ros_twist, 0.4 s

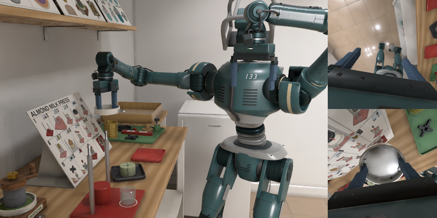R 424 -452 210, 1 1 -100, -99 -14 -1, 82. L 376 181 362, 0 0 -100, 0 -100 0, 110. Base. Camera 1259 587 491, -74 -64 -21, -65 76 0

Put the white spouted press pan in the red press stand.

right_twist: {linear: {x: 0.000, y: 0.000, z: 0.000}, angular: {x: 0.00, y: 0.00, z: 0.00}}
right_gripper: {position: 0.083}
left_twist: {linear: {x: 0.000, y: 0.000, z: 0.000}, angular: {x: 0.00, y: 0.00, z: 0.00}}
left_gripper: {position: 0.110}
cmd_vel: {linear: {x: 0.033, y: 0.017}, angular: {z: 0.000}}
